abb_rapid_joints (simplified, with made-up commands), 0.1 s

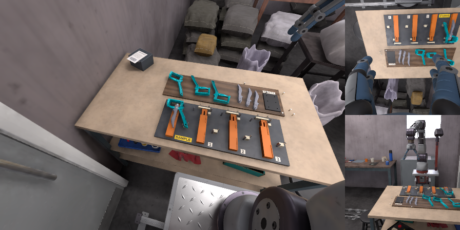R joints 12 8 99 0 73 -102, 701 -100 421, 0 0 -100, 0 100 0, 126, tips 18 -74 147, 18 74 147, -18 74 147, -18 -74 147. Torso joints 491. Base. Head 13 56. Camera 238 206 610, 54 13 -83, 23 -97 0
MoveAbsJ [12.2,8.4,98.7,0.0,72.8,-102.2], v10, fine, tool0;
g_MoveTo 126.1;
Set_thumb [18.4,-73.8,146.7];
Set_index [18.4,73.6,146.7];
Set_middle [-18.4,73.6,146.7];
Set_ring [-18.4,-73.6,146.7];
Set_torso [491.3];
Set_base [0.0,0.0,0.0];
Set_head [13.4,56.1];

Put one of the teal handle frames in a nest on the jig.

MoveAbsJ [12.6,6.5,100.9,0.0,72.6,-102.6], v200, fine, tool0;
Set_torso [467.3];
Set_base [0.0,-0.3,0.0];
